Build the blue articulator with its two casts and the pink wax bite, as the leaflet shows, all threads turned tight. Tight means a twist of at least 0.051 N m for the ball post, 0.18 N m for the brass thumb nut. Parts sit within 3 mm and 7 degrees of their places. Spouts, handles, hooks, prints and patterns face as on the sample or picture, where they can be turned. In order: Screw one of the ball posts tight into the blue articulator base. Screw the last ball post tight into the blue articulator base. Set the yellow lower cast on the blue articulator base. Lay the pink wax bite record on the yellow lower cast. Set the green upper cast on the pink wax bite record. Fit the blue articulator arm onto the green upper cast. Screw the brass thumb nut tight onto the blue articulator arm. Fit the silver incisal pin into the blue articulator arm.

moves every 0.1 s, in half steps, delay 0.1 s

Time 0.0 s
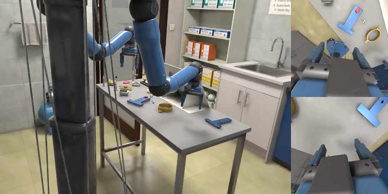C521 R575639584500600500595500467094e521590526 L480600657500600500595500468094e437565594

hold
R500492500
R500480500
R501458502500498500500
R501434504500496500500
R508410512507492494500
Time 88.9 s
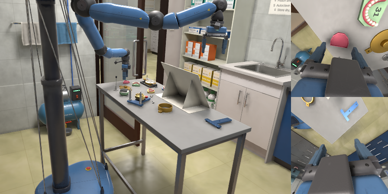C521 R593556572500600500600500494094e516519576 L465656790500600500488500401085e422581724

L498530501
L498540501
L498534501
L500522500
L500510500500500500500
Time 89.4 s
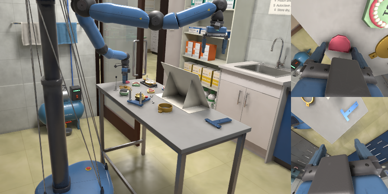C521 R593556572500600500600500494094e516519576 L465665790500600500488500401085e423580726

hold
hold
L499498498500500500481
hold
L500500500
hold
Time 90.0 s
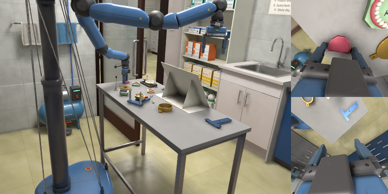C521 R593556572500600500600500494094e516519576 L465665790500600500488500401085e423579727

hold
hold
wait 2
L500486500
L501470496
L503446482500496500500
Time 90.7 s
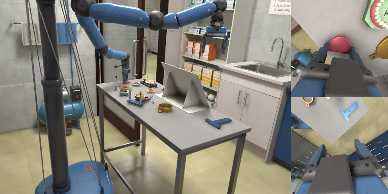C521 R593556572500600500600500494094e516519576 L465664790500600500488500401069e423580726

L508428464500490500500
L518426432500484500500
L526432403498478501500
L530448387498474501500
L533462382498472501500
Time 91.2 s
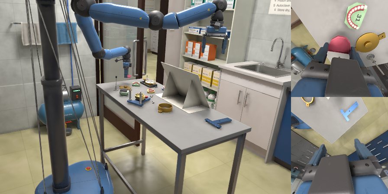C521 R593556572500600500600500494094e516519576 L469647776500600501500501400069e418587713

L532474379498472501500
L533482376498472501500
L535488375498470501500
L535492375499470498500
L532496374499470498500
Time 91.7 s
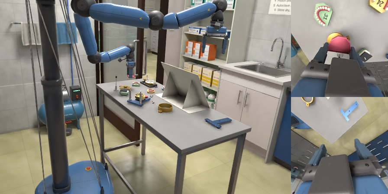C521 R593556572500600500600500494094e516519576 L478639742499600501527501404069e413592697

L532500374498470501500
L534504374498470501500
L534508374498470499500
L535512375498470499500
L535516375498470501500
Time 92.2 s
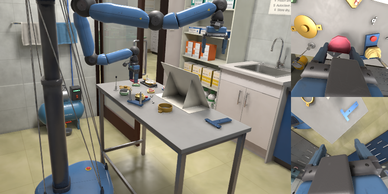C521 R593556572500600500600500494094e516519576 L486639711500600501550501414069e411594688

L535520375500472500500
L534520378499472498500
L531520389498474499500
L526518409498478499500
L516518439498486499500
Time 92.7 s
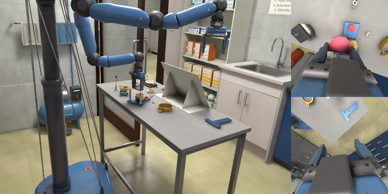C521 R593556572500600500600500494094e516519576 L496645675500600501574501432069e417592682

L509516466498492499500
hold
L501502498500500500500
hold
hold
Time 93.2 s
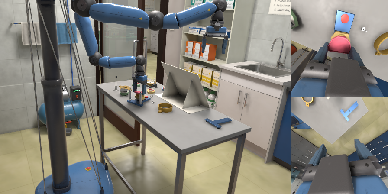C521 R593556572500600500600500494094e516519576 L499648666500600500578500438069e420591680

L500502500
L502504499
L502506499
L500506500
L500506500
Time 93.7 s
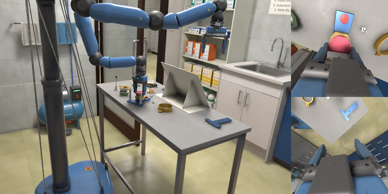C521 R593556572500600500600500494094e516519576 L499649666500600500578500438069e420591680

L500506500
L500506500
L498506501
hold
hold
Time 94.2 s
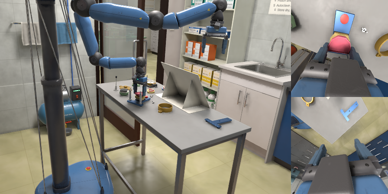C521 R593556572500600500600500494094e516519576 L499650666500600500578500438069e420591680

L498502501500498500511
hold
L498502501500500500500
hold
hold
hold
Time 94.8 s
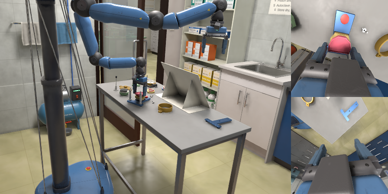C521 R593556572500600500600500494094e516519576 L499651666500600500579500438080e420591680

L500500500
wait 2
L500488500
L498474501500504500500
L492466509500518500500
L485464519500534500500
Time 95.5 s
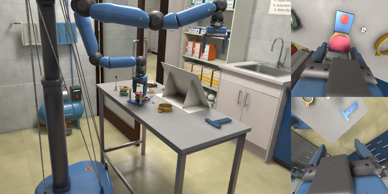C521 R593556572500600500600500494094e516519576 L499648666500600500578500437080e420591680

L477466529500554500500
L469470538500572500500
L467474543500580500500
L467476543501582502503
L467480543501582502500
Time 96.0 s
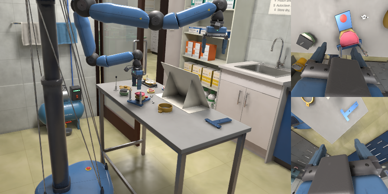C521 R593556572500600500600500494094e516519576 L492639675500600500533499405080e413593682

L467484543502582499500
L468488542502582499500
L468494542501582502500
L467500543501582502500
L467504543500582500500
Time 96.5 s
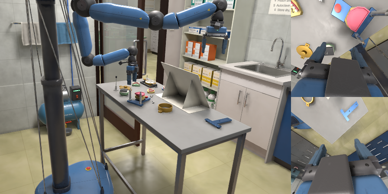C521 R593556572500600500600500494094e516519576 L483635687500600500456500410083e405594684

L467510543500582500500
L468514542502580499500
L468520540502580499500
L468526540500580500500
L473532535500570500500
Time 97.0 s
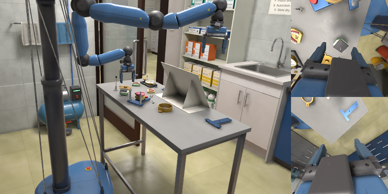C521 R593556572500600500600500494094e516519576 L474639699500600500405500468083e397595684

L477536528500556500500
L486534517502534499500
L494528508502514499500
L499514502
hold
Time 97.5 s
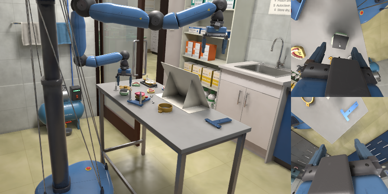C521 R593556572500600500600500494094e516519576 L469648705500600500401500511083e392595683

hold
hold
hold
L498512501
L498528501
L498546499
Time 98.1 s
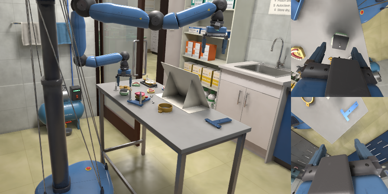C521 R593556572500600500600500494094e516519576 L469649705500600500401500511083e392595683

L498558501
L500550500
L500534500
L500516500
hold
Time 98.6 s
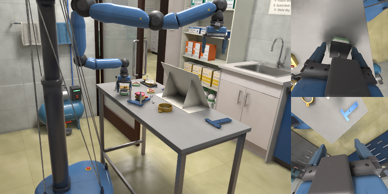C521 R593556572500600500600500494094e516519576 L469662705500600500401500511083e392595683

hold
L500498500500500500460
L498500501500500500460
L500500500500500500460
L500500500500500500460
L500498500500500500490
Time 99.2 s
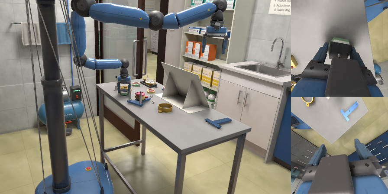C521 R593556572500600500600500494094e516519576 L469662705500600500401500511068e392595683

L499498498500500500490
L499498498500500500490
hold
hold
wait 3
L500488500
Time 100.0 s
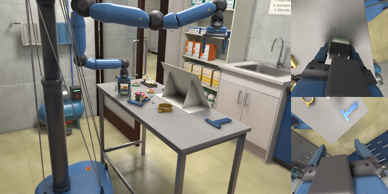C521 R593556572500600500600500494094e516519576 L469662705500600500401500511068e392595683

L500474500500498500500
L506452492500484500500
L515434481500466500500
L523434471500444500500
L529442465498428501500
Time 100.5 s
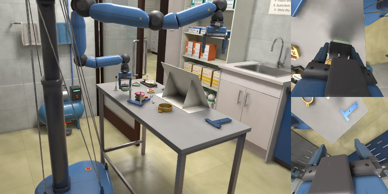C521 R593556572500600500600500494094e516519576 L471651702501600501400501492068e392595684

L535454461498420501500
L536464458500418500500
L534472459500420500500
L532476460498420501500
L532482460498418501500
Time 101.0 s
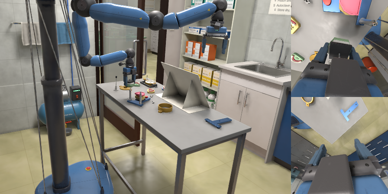C521 R594556572500600500600500494094e516519576 L481640691500600501434500425068e401595685

L532486460500418500500
L532490460500418500500
L534496459499418498500
L534502459499420498500
L534506459500420500500
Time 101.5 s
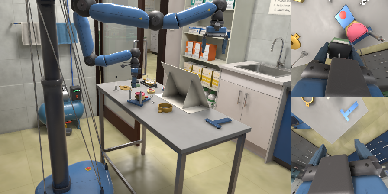C521 R593556572500600500600500494094e516519576 L489638681500600500499500400068e410594684

L533508461500418500500
L531510462499420498500
L527512465499432498500
L523512472498444499500
L515512481498462499500
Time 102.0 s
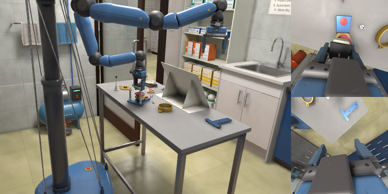C521 R594556572500600500600500494094e516519576 L499641669500600500570500429068e419592681

L507510490500480500500
L501506498
L498500501500498500500
hold
hold
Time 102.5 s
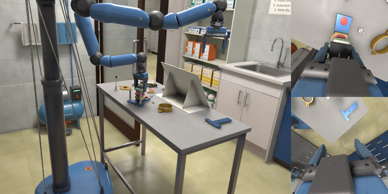C521 R593556572500600500600500494094e516519576 L500643667500600500580500440068e422591680

L500502500
L500504500
L500504500
L498504501
L498506501
L500506500
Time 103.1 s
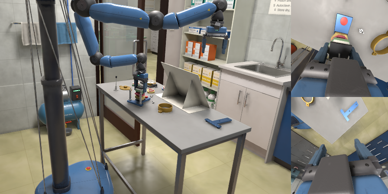C521 R594556572500600500600500494094e516519576 L500644667500600500580500440068e421591680

L500506500
L500504500
hold
hold
L498500501500500500512
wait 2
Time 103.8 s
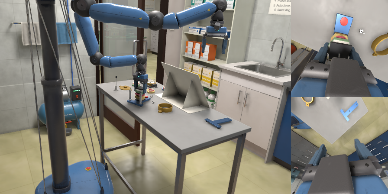C521 R593556572500600500600500494094e516519576 L500646667500600500580500440068e421591680

hold
hold
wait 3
L500488500
L500470500
L501446502
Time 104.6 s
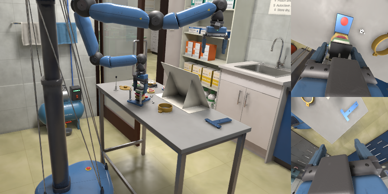C521 R593556572500600500600500494094e516519576 L500645667500600500580500440080e421591680

L505426511500498500500
L520426546499490498500
L534436584501484496500
L539442601501482496500
L542444602501482496500
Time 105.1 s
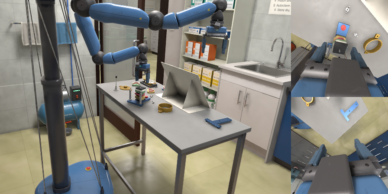C521 R593556571500600500600500494094e516519576 L504627677502600500584498445080e426590682

L537452591501482496500
L530462575501486496500
L519476553501490498500
L511490530502494499500
L504496513
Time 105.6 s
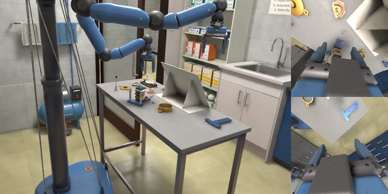C521 R594556572500600500600500494094e516519576 L513616700505600500590495458080e436585690

hold
hold
hold
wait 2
B501495500
B504486500
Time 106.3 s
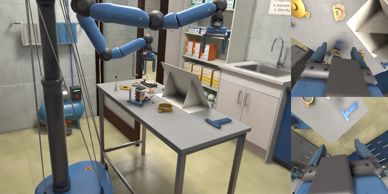C521 R593556572500600500600500494094e516519576 L514615702505600501591495458080e437585690

B507475499
B509465498
B510456498
B512449498
B514444498
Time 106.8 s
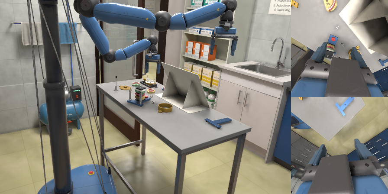C521 R601556559500600500600500494094e524519562 L522615689506600501591495458080e445585677

B515441497
B515438497
L501500502 B516437498
B516438498
B515440497
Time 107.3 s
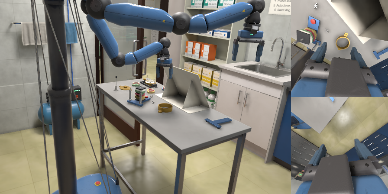C521 R620556523500600500600500493094e541519531 L543615654506600501590495457080e463585646

B514443497
B513448498
B511456498
B509464499
B507473499
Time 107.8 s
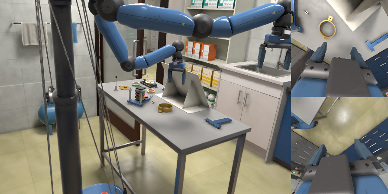C521 R635557493500600501600500492094e557519503 L559615626505600501590496456080e480585619

B504482499
B502492499
B500499495
B500501485
B500500472
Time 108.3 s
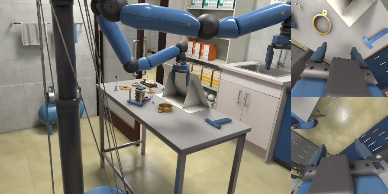C521 R637556486500600500600500490094e561519494 L563616619505600501589496455080e485585611

B500499459
B500499448
B501498440
B501498434
B500499429
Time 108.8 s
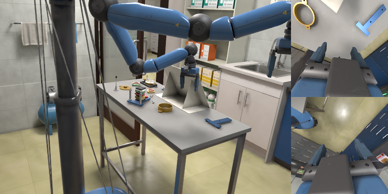C521 R622556449500600500596500472094e550519474 L574615594505600500579496439080e494585602

B500500427
B500500427
B500499430
B500499434
B500499441
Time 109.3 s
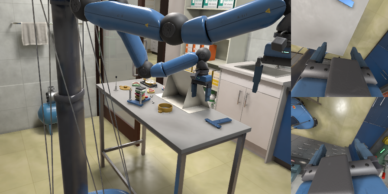C521 R587556402500600500584500446094e525519445 L581615555505600498559495420080e507585583

B500499449
B500499460
B500500472
B500500485
hold
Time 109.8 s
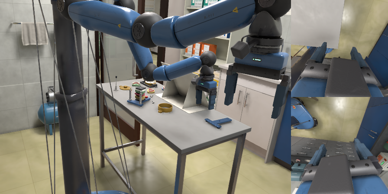C521 R562556379500600500575500434094e505519431 L580615531505600498546496411080e512585570

hold
hold
hold
hold
hold
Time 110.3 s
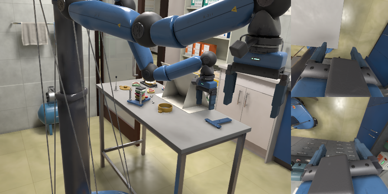C521 R562556380500600500575500434094e504519431 L581616531505600497546495411080e512585570

hold
hold
hold
hold
R500502500 L500502500
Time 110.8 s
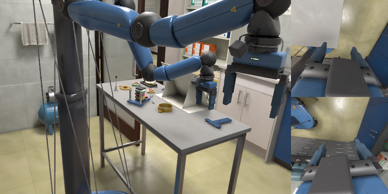C521 R562556379500600500575500434094e504519431 L580615531505600497546495411080e512585570

R498512501e500514500 L500512500e500512500
R498528501e500528500 L498526501e500530500
R500540500e500540500 L498540501e500540500
R502548499e500546500 L500550500e498542501
R500548500e500546500 L502548499e498542501
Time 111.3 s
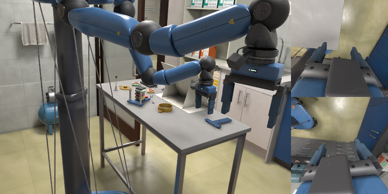C521 R562564379500600500575500434094e504524431 L580623531505600497546496411080e512590570

R500544500e500544500 L500544500e500542500
R498540501e500542500 L500540500e500542500
R498540501e500542500 L498540501e500542500
R498538501e500540500 L498538501e500540500
R500536500e500538500 L500536500e500538500
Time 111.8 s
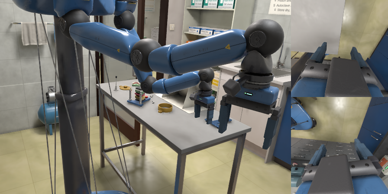C521 R562576379500600500575500434094e504537431 L580635531505600497546495411080e512602570

R500536500e500538500 L500536500e500538500
R500530500e500534500 L500530500e502538499
R500516500e502520499 L500516500e504526499
hold
hold
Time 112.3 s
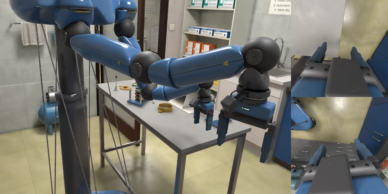C521 R562584379500600500575500434094e504546431 L580643531505600497546496411080e512612570

hold
R499500502
L498500501500500500472
L504500507
L511498516
